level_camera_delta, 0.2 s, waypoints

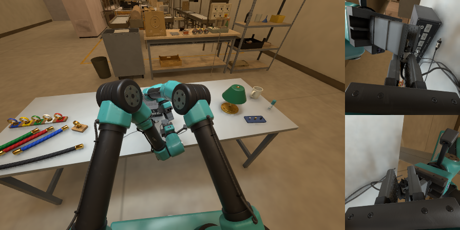R -17 581 576, 38 72 -58, 42 -69 -58, 20. L -48 585 546, -35 1 94, -1 100 -1, 12. Camera 1506, 0 69 72, 100 0 0

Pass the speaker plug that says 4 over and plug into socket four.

R498492508500500500506 L493500496500500500488
